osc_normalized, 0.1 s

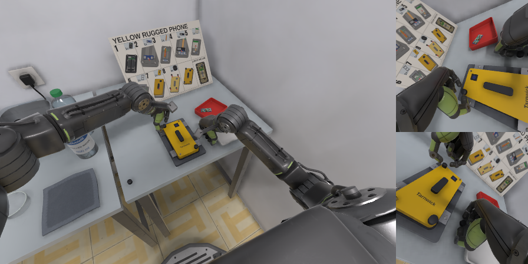R 480 -237 -5, 0 -1 -100, 100 10 0, 13, tips 17 27 106, 18 67 107, 6 43 74, -10 41 66, -21 40 59. L 580 -91 34, -7 5 -100, -78 62 9, 14, tips 18 -26 107, 17 -66 108, 7 -44 68, -10 -40 60, -22 -41 54. Base. Head -23 49. Camera 94 -32 536, 60 -26 -76, -39 -92 0

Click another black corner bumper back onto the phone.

[0.000, 0.000, 0.000, 0.000, 0.000, 0.000, 0.73, 0.000, 0.000, 0.000, 0.000, 0.000, 0.000, 0.000, 0.000, 0.000, 0.000, 0.000, 0.000, 0.000, 0.000, 0.000, 0.000, -0.002, 0.020, 0.000, 0.000, 0.000, 0.74, 0.000, 0.000, 0.000, 0.000, 0.000, 0.000, 0.000, 0.004, 0.008, 0.000, 0.000, 0.000, 0.003, 0.006, 0.008, 0.000, 0.000, 0.000, 0.000, 0.000]
